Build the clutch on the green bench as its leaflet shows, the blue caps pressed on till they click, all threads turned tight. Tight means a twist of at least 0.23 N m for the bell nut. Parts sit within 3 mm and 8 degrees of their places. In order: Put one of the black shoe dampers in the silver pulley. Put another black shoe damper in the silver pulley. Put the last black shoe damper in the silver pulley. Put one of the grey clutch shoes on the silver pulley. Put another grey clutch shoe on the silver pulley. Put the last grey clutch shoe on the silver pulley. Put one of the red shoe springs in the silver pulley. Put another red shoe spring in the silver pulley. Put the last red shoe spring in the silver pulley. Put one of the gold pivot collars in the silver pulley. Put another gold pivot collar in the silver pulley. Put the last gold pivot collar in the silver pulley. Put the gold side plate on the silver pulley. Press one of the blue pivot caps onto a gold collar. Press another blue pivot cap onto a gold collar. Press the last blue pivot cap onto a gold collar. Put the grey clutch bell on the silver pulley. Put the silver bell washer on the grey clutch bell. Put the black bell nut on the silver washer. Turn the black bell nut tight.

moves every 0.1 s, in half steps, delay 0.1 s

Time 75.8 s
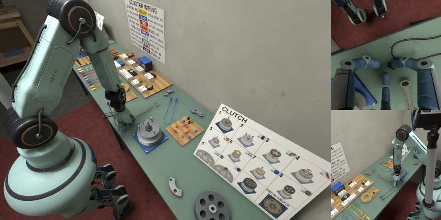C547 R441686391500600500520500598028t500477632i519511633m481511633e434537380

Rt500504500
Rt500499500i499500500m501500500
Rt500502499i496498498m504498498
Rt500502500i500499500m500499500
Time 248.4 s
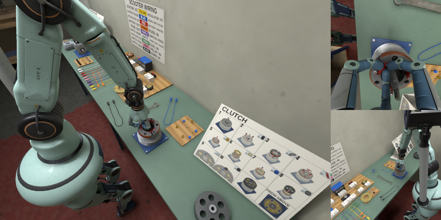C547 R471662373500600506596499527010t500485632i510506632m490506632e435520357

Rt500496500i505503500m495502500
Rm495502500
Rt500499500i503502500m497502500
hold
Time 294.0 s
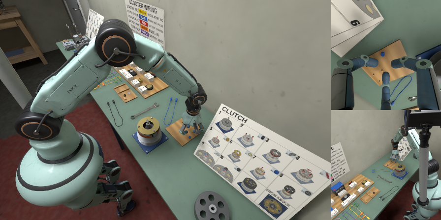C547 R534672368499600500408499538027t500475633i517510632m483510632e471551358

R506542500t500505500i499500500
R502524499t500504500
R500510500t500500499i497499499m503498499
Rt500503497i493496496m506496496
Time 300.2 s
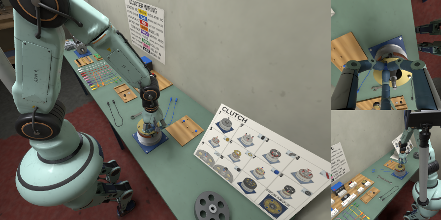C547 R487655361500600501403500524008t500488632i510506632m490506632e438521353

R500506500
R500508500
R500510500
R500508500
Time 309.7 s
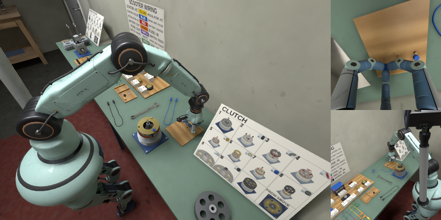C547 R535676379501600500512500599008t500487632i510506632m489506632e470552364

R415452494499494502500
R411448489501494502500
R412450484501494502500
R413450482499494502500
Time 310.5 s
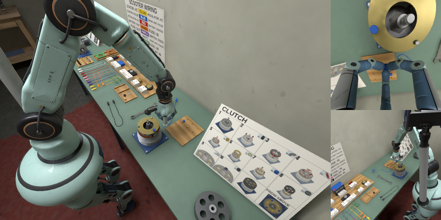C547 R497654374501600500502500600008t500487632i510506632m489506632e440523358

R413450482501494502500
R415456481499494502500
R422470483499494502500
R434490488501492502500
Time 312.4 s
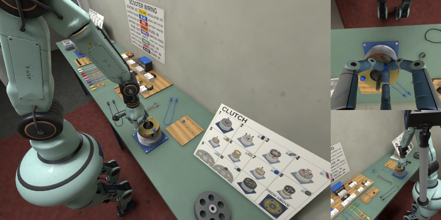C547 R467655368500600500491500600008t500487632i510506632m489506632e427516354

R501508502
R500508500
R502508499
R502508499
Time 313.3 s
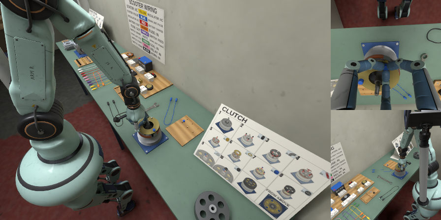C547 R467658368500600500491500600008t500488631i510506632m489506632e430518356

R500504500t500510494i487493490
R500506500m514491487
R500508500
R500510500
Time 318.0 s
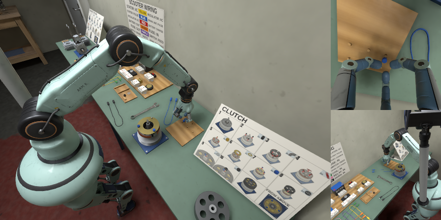C547 R528679398500600500455500589021t500482633i516509633m484509632e469557373

R500500500
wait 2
R500506500
R502514501
R502520501
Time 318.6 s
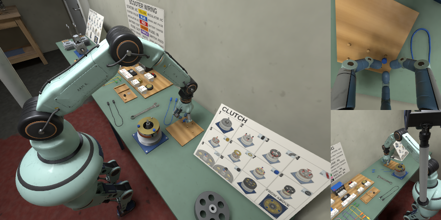C547 R528680398500600500455500589021t500482633i516509633m484509632e470558374

R502522499
R502520499
R500516500
R500508500
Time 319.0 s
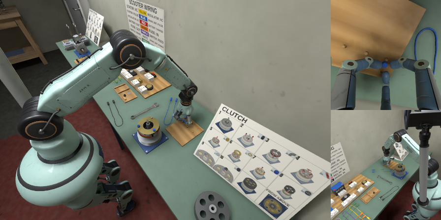C547 R529684398500600500455500589021t500482633i516509633m484509632e471561374

hold
hold
Rt500505500i495498500m504498500
hold
Rt500505500i495497500m504498500
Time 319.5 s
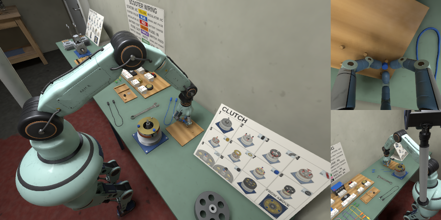C547 R529685398500600500455500589017t500484633i514508633m485508633e471561374

Rt500504500i495497500m504498500
Rt500504500i496497500m504498500
Rt500500499i498499498m501499499
Rt500502497i495497495m504498496
Rt500505496i492495493m508496494
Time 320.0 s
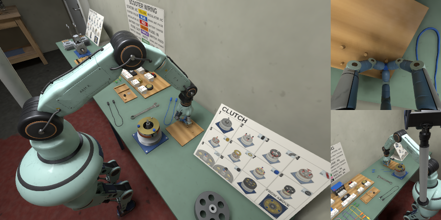C547 R529685398500600500455500589010t500487632i510506633m488507632e471561374

Rt500506496i492495494m509495494
Rm508496495
R500498500t500504497i493496495m506496496
R500492500t500503498i495497496m505497497
R500484500500502500500
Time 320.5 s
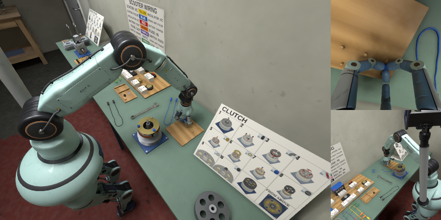C547 R529685398500600500455500589008t500488632i510506632m489506632e471561374

R495470497500512500500
R486456496500524500500
R468452489500534500500
R449454482501540502500
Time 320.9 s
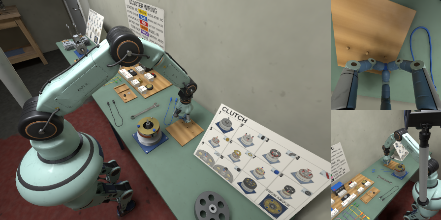C547 R527677397500600500467500594008t500488632i510506632m489506632e467553372

R431448477501550502500
R416444470501556502500t500504497i493496495m506496495
R405440467501562502500t500505497m507496495
R401438467499566502500
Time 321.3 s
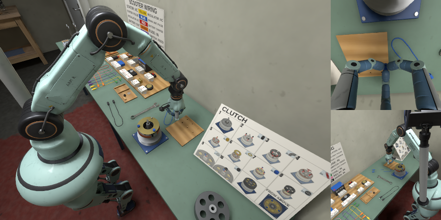C547 R510666391501600501505499600008t500488632i510506632m489506632e454536367

R405440467499562502500
R414446469499558502500
R428456475499550502500
R442468480499542502500
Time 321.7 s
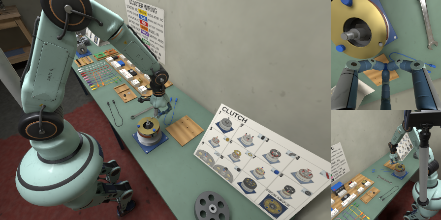C547 R490653385501600501549499587008t500488632i510506632m489506632e437522361

R461494487499534502500
R477514494501530502500
R491520496501520502500m506496495
R498516499499510502500t500503498i495497497m505497497
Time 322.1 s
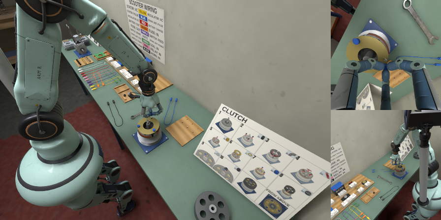C547 R483653382500600501569499572008t500488632i510506632m489506632e435521360

R500510500
hold
Rm505497496
hold
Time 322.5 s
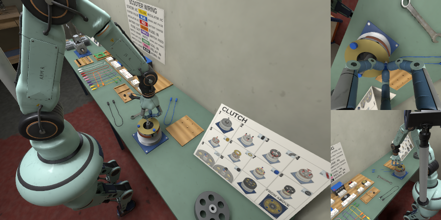C547 R483654382500600500571500570008t500488632i510506632m489506632e436521361

hold
R500502500
R500504500
R500506500
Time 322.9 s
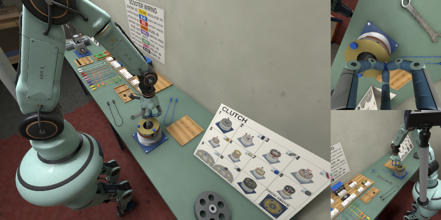C547 R483655382500600500571500570008t500488632i510506632m489506632e436522361

R500508500
R499508502
R501508502
R500508500
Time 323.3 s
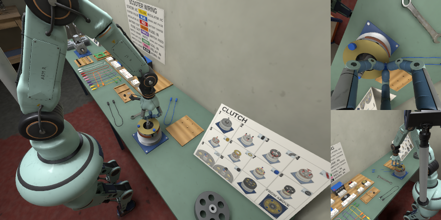C547 R482656382499600500571500570008t500488632i510506632m489506632e437522361

R500508500
R499508498
hold
hold
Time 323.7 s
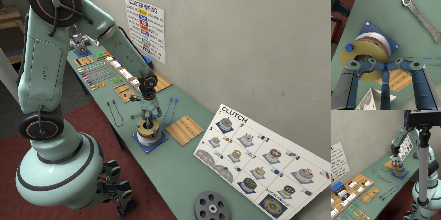C547 R483658382500600500571500570008t500488632i510506632m489506632e438523362

Rt500506496i493495494m508495494
R500504500t500509494i488492490m512493490
R500506500t500510493i486491488m514492488
R500508500
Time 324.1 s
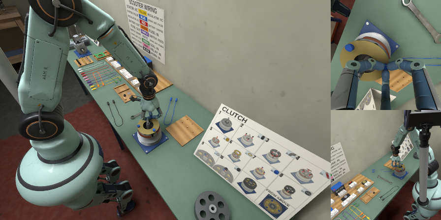C547 R483658382500600500571500570008t500488632i510506632m489506632e438523362

R500510500
R499512498
R499512498
R499516498
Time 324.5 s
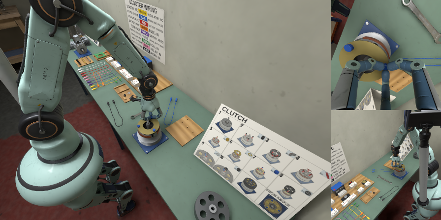C547 R483658382500600500571500570008t500488631i510506631m489506631e439523362

hold
R500500500500500500500
hold
hold
hold
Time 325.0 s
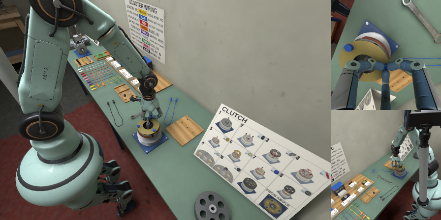C547 R483658382500600500571500570008t500488632i510506631m489506632e438523362

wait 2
Rt500508495i489494492m511494492
R499502498t500502499i497498498m503498498
Rt500499500i501501500m499501500
Rt500496500i503502500m497502500
Rt500494500i506503500m495503500
R500500500t500486501i515508501m486508501
Ri513507501m489506501
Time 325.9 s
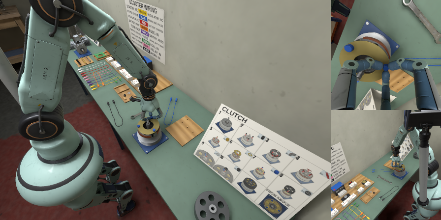C547 R483658382500600500571500570021t500481632i515509631m484509632e438523362

Rt500491501i509505501
Rt500497500m498502500
hold
hold
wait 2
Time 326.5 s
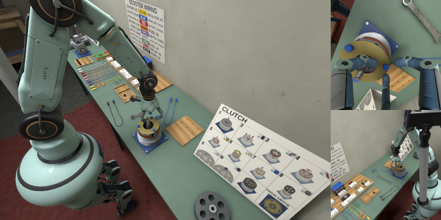C547 R483658382500600500571500570039t500472632i524514632m477514632e438523362

hold
R500498500
R500490500
R499480498
R503462495
R507448490500498500500
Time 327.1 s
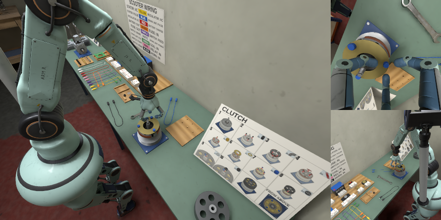C547 R483653382500600500571500570039t500473632i524514632m477514632e435521360

R515452475500496500500
R527466457500494500500
R540488438500494500500
R550508423500494500500
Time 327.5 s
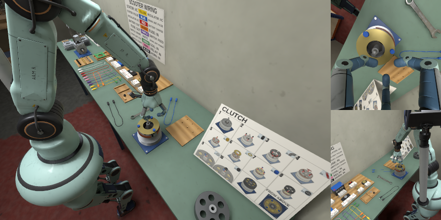C547 R488646373500600501568499573039t500473632i524514632m477514632e433519355

R560520407498494501500
R567524395498494501500
R569528388499494498500
R571528387499494498500
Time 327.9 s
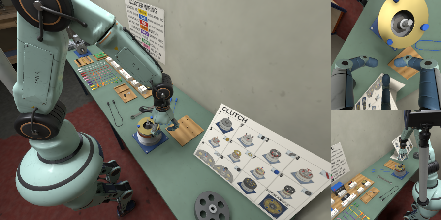C547 R502651351499600501565500576039t500473632i524514632m477514632e444523348

R571528387498494499500
R573530387498492499500
R572530389498492499500
R572528389498494499500
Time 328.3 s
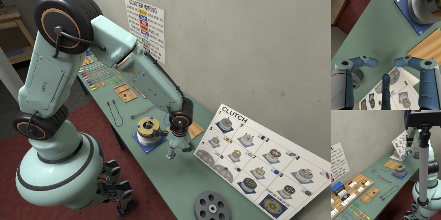C547 R518657326499600501561500580039t500473632i524514632m477514632e458533337

R570528390498494499500
R570528390499494498500
R570528390499494496500
R567528395497494497500
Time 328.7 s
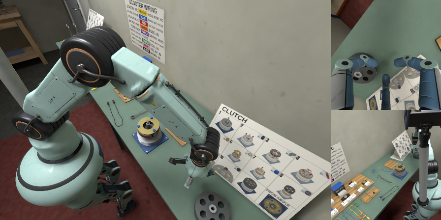C547 R533663302499600501557500582039t500473632i524514632m477514632e469546324

R558524408498494499500
R549520425499494498500
R538518443
R526516461498498499500
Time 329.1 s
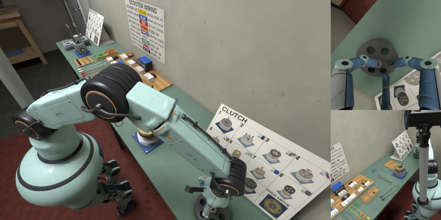C547 R543667284499600501554499584039t500473632i524514632m477514632e475560314

R515516479498498499500
R506516492
R502510499
hold
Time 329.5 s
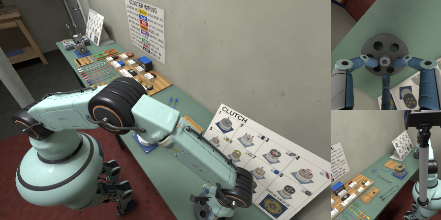C547 R545670281500600500553500585039t500473632i524514632m477514632e477564312

hold
R500500500
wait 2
R498506499
R494512495500502500500
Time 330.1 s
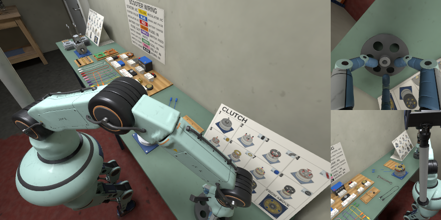C547 R545671281500600500553500585039t500473632i524514632m477514632e477564312

R497518497
R499522498
R500522500
R500518500
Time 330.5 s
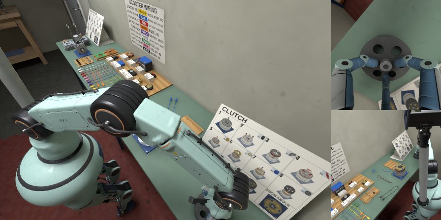C547 R545675281500600500554500584039t500473632i524514632m477514632e478566312

hold
R500502500
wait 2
Rt500506500i496498500m504497500
hold
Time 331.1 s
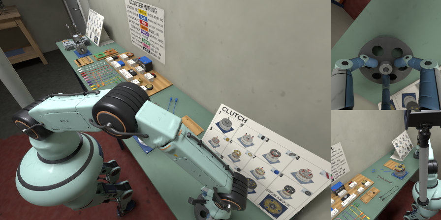C547 R544676281500600500554500584039t500473632i524514632m477514632e478567312

Rt500506500i496498500
Ri496498500m504498500
Rt500502500i496498500m504498500
Rt500497500i496498500
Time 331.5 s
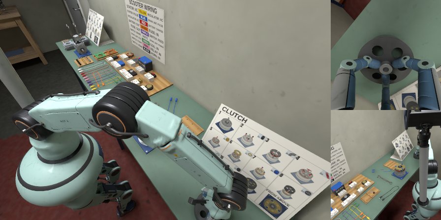C547 R544676281500600500554500584028t500479632i519511632m481511632e478567312

Ri496497500m500500501
Ri496497500m499500500
Rt500504499i496498498m504497498
Rt500511495i489493491m513493491
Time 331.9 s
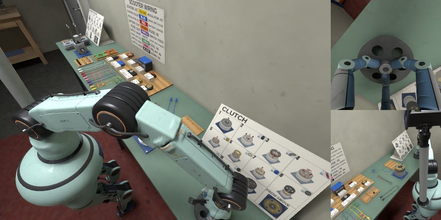C547 R544676281500600500554500584027t500476632i516509633m481510633e478567312

Rt500516491i482490484m520489484
Ri482490485
Rt500509495i486492490m515492490
hold
R500494500m516491489
R500486500t500510494i485492489
